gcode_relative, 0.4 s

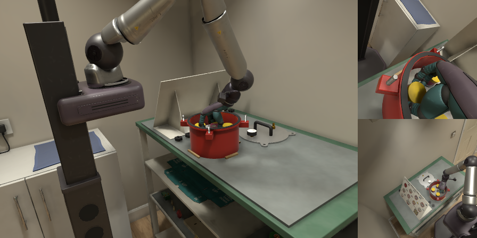R 385 -111 98, 0 0 -100, -43 90 1, 34, tips 17 21 124, 24 70 125, 5 70 124, -10 43 56, -22 42 51. Base. Camera -138 -818 471, 45 83 -33, 86 -50 -8

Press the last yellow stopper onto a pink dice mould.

G91 G1 X0.8 Y0.0 Z7.5 A0.0 B0.0 C0.0 S53.2
M100 (thumb) -0.8 -26.7 3.2
M100 (index) 0.4 19.1 1.2
M100 (middle) 1.0 19.6 3.1
M100 (ring) 0.1 -0.1 3.1
M100 (little) -0.3 -1.0 1.1
